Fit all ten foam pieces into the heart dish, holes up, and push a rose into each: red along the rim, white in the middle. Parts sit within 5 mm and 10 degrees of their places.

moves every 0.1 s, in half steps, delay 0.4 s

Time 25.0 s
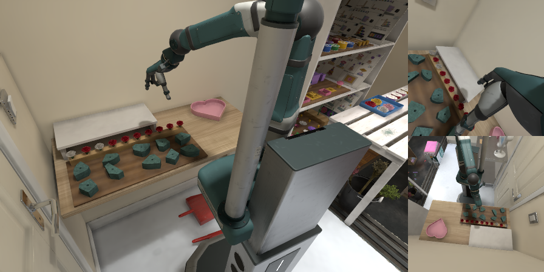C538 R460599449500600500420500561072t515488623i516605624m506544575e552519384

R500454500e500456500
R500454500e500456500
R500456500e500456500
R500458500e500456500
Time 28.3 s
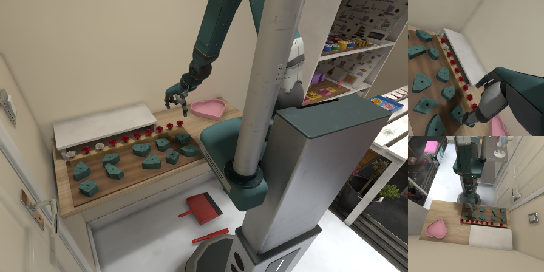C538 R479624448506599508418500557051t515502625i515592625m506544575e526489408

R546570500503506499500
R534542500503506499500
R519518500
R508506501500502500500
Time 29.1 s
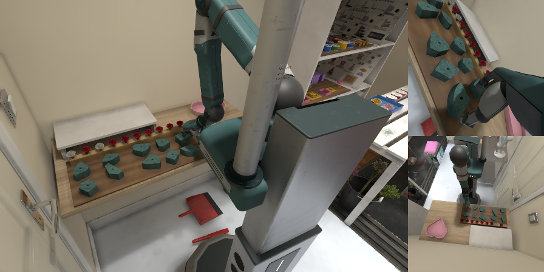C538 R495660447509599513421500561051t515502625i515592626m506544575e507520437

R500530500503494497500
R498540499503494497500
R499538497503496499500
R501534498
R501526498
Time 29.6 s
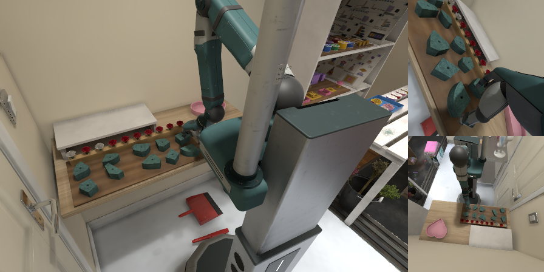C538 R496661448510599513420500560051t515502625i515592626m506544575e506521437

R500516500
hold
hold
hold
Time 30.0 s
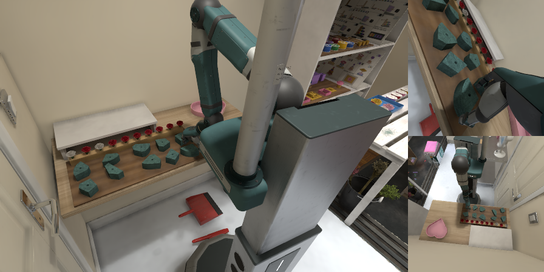C538 R496669447511598515419500558051t515502625i515592626m506544575e503530441

Rt500511500i500489500
hold
Rt500511500i500489500
Rt500509500
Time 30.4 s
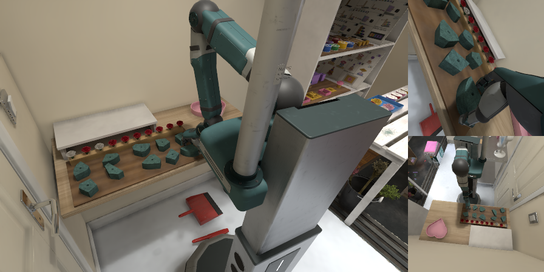C538 R496671447510598515419500558051t515502625i515592626m506544575e502532442

Rt500500499i501498500m500500499
Rt500499500m500500498
R500500500497504501500i500498500m500500497
R502500501494512505500t500502500i500497500m500500497
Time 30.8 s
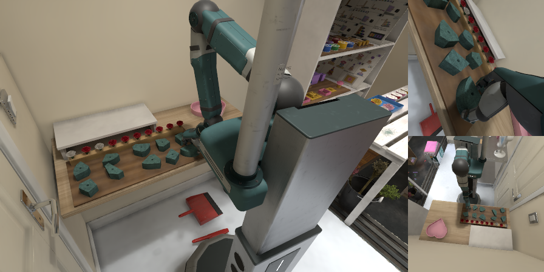C538 R495671447510598515419500558037t515511625i515582626m506544575e502532442

R501500503488524511500
R503502503482536515500t501503500
R504502501479544521500t501503500
R506502500479546525500
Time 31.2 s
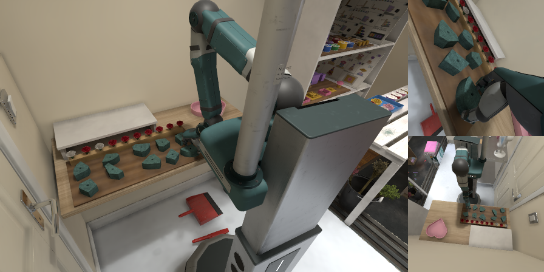C538 R495671447510599513420500560037t515510625i515581626m506544572e502532442

R506502500481548527500t500503500i500497500
R506502500482548530500
R507502498484548531500t500503500
R508502496487546534500
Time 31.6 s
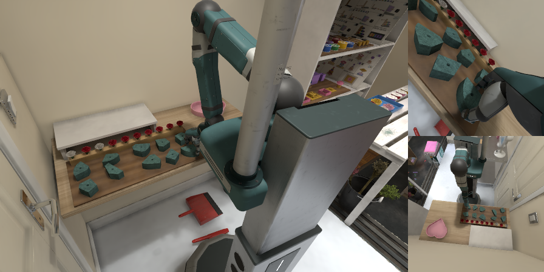C538 R496671447499600500438500578035t516512625i515580626m506544571e504532443

R508502496490544537500i500497500
R508502494494542540500
R506504494495540542500t500503500
R506506494497536543500
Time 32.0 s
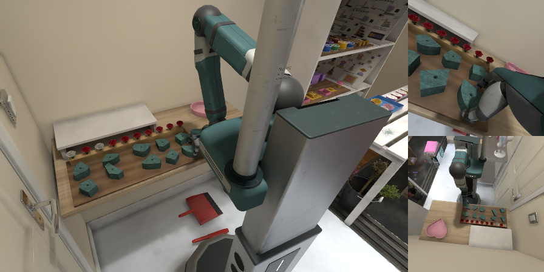C538 R496671446476597492468500595034t516513625i515579626m506544571e505536446

R504506495500528538500
R504504495501518530500
R503502497501510517500
R501500498501504509500t500503499i500497499
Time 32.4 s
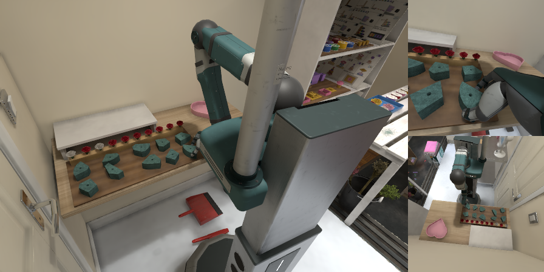C538 R496671446448585498497500600033t516513625i515578626m506544571e504547449

R500500500
hold
hold
Rt500502500i500498500
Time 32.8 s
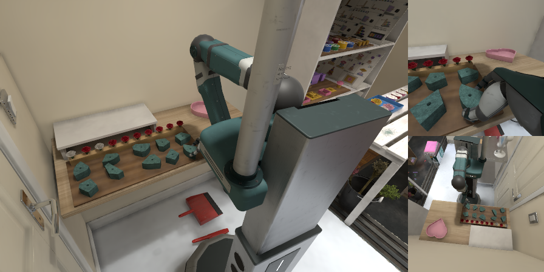C538 R496671445434575506509500600032t516514625i515578626m506544571e503559451

Rt500501500i500499500
Rt500499500i500501500
Rt500496500i500503500
Rt500494500i500506500
Rt500488500i500513500m500500502
Rt500491500
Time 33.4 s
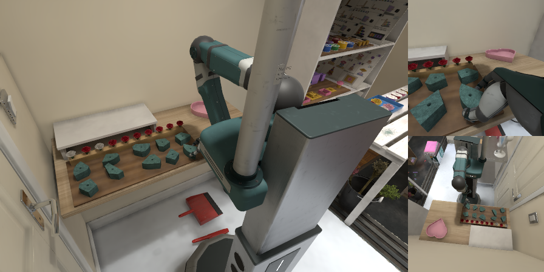C538 R496671445433574506509500600031t516514624i515578625m506544571e503560451

Rm500500503
hold
hold
hold
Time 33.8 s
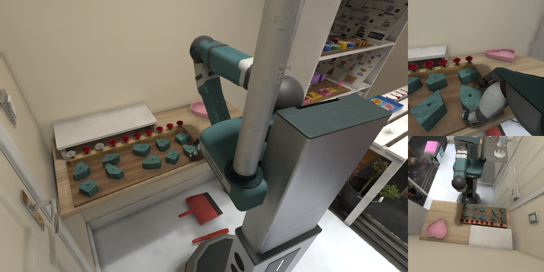C538 R496671445433574506509500600041t516508624i515585625m506544571e503560451

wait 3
R500496500
R500482500
R499468502499498497500
R497468501499492485500
R494478505500482473500
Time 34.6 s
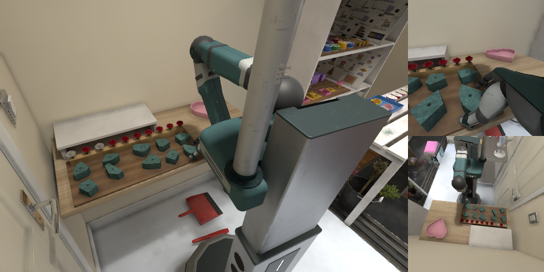C538 R496671445433574506509500600051t516502624i515592625m506544574e503560451

R492488506502470461500
R490492505503460453500
R489494503505454451500
R489496503511450453500
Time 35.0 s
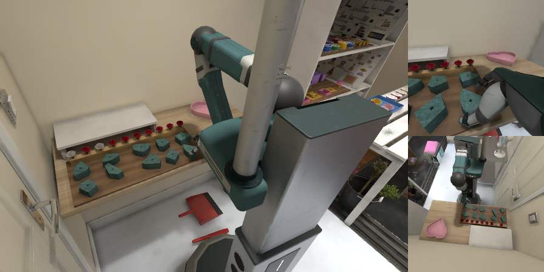C538 R496666445438578503505500600051t516502624i515592625m506544574e504552450

R489496503514444456500
R489496503517442459500
R489498501520442464500
R490500499523442467500
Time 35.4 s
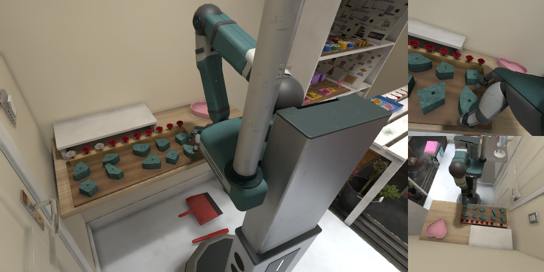C538 R495665446467594493476499597051t516502624i515592625m506544574e505535445

R493500496526442471500
R494500494529442474500
R495500494533442475500
R495502494536442478500
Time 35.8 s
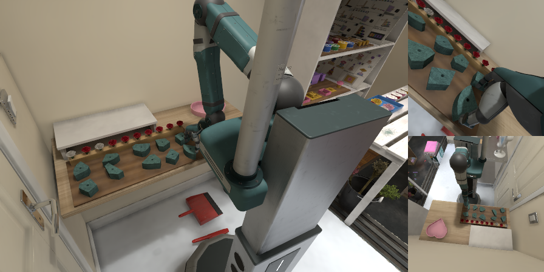C538 R494665446497600498440499580051t516502624i515592625m506544574e505527441

R496504492542444482500
R498504493545448485500
R500504494545454489500
R500506494544460493500
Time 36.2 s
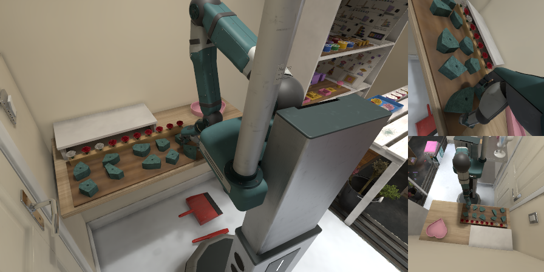C538 R494665447512597522412500548051t516502624i515592625m506544574e502527438

R499512496537470497500
R501520498528480498500
R503526499515490500500
R503528499
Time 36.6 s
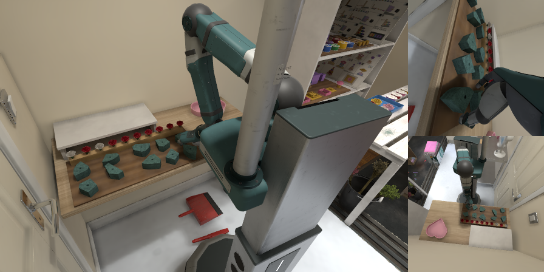C538 R493666446508584554401500514051t516502624i515592625m506544574e497535438

R500518500
R500506500500500500500
R500500500
hold
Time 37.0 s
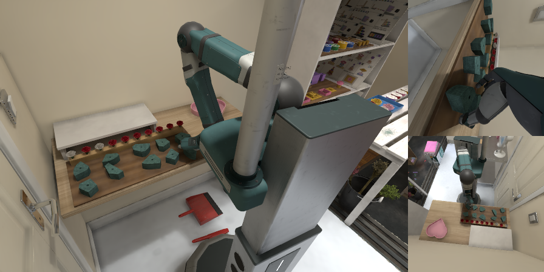C538 R493670446501573568400500502051t516502624i515592625m506544574e493549440

hold
Rt499514500i500487500
hold
Rt500513500i500488500
Rt501500500i500499500
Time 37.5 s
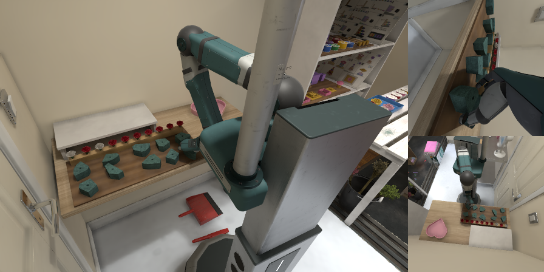C538 R493671446501573568400500502051t516502624i515592625m506544574e493550440

R500500500496502501500m500500498
R499500502491506501500
R501500504483512501500t500503500i501497500m500500497
R501500504472520502500
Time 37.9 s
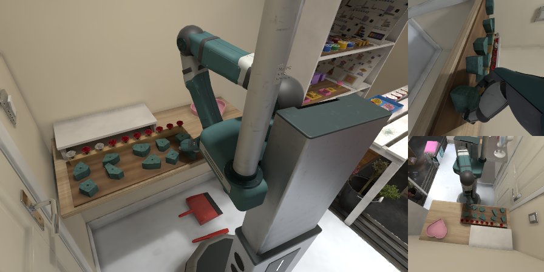C538 R493671446501573568400500502037t515512624i515583625m506544574e493550440

R501498504465528504500
R500496506465532506500t500503500
R500496506466536508500
R500498506467538511500
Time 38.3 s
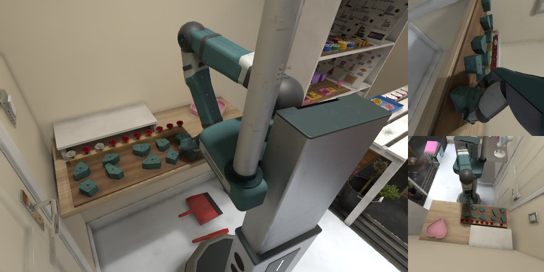C538 R493671447505579561400500508038t515510624i515582625m506544571e493547440

R502498507469538511500i500497500
R502498507474534510500
R501498504480528510500
R501498503485522508500
